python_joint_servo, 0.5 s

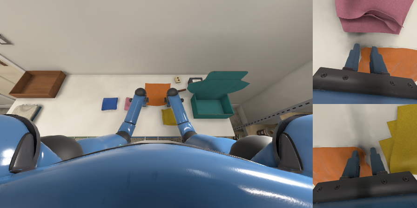R joints -15 10 86 -2 -88 -75, 515 -108 20, 14 1 -99, -99 1 -14, 27. L joints -15 10 86 -2 -88 -75, 514 107 20, 14 0 -99, 99 0 14, 27. Torso joints 756. Base. Head 0 63. Camera 94 0 842, 45 0 -89, 0 -100 0
right.servo_j([-0.258, 0.167, 1.498, -0.030, -1.528, -1.307])
right.gripper.move(0.027)
left.servo_j([-0.263, 0.169, 1.497, -0.037, -1.534, -1.309])
left.gripper.move(0.027)
torso.move(0.756)
base.move(0.000, 0.000, 0.000)
head.move(0.000, 1.098)

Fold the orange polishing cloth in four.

right.servo_j([-0.266, 0.134, 1.633, -0.023, -1.660, -1.302])
right.gripper.move(0.030)
left.servo_j([-0.272, 0.133, 1.632, -0.030, -1.657, -1.304])
left.gripper.move(0.030)
